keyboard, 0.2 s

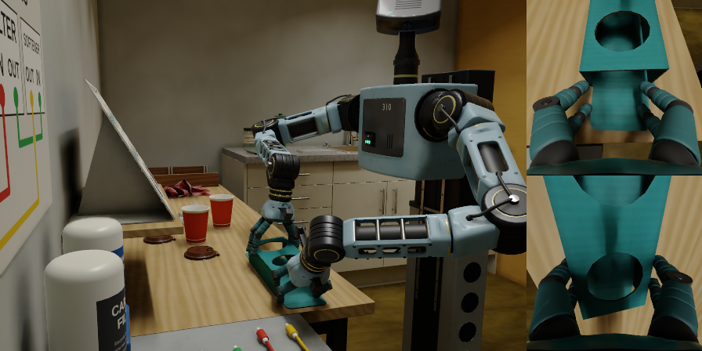R 28 364 1130, -12 99 -4, -95 -13 -27, 100, tips 19 -58 133, 19 58 133, -19 58 133, -19 -57 133. L 77 387 929, -18 71 68, 96 -2 28, 65, tips 18 41 131, 19 -41 131, -19 -41 131, -19 41 131. Base. Camera 415, 0 15 99, 100 -1 0

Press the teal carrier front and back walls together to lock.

R> x14 thumb 0 -2 -1 index 0 5 -1 middle 0 5 -1 ring 0 -4 -1
